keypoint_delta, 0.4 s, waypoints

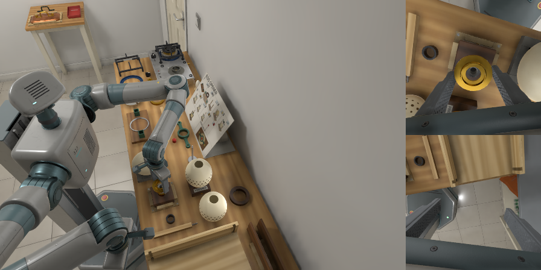R -206 842 216, 0 100 0, -2 0 -100, 128. L -175 1039 587, -1 100 0, -67 -1 75, 74. Base. Camera 1166, 2 76 65, 100 -2 0

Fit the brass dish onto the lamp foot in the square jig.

R500500500500501500500501500 L499510501505500494496500505 B500499499
